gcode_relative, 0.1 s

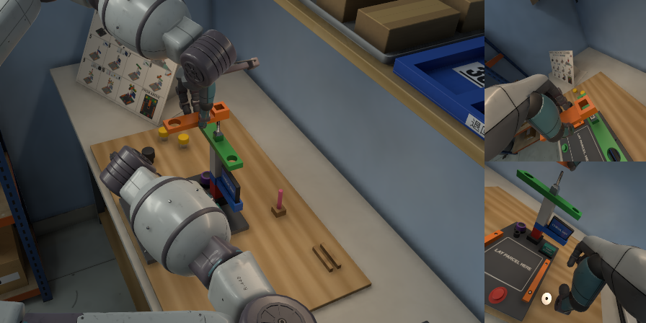R 543 97 145, 0 0 -100, 100 1 0, 28, tips 24 25 133, 24 92 135, 9 54 93. L 643 250 332, 1 4 -100, 1 -100 -4, 32, tips 22 -29 153, 31 -81 155, 7 -82 154. Base. Camera 268 -699 1057, 35 67 -65, 90 -44 3

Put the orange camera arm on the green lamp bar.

T1 G91 G1 X0.0 Y0.0 Z0.0 A0.0 B0.0 C0.0 S29.1
T2 G91 G1 X0.3 Y0.0 Z-0.5 A-0.4 B-0.1 C0.3 S17.0
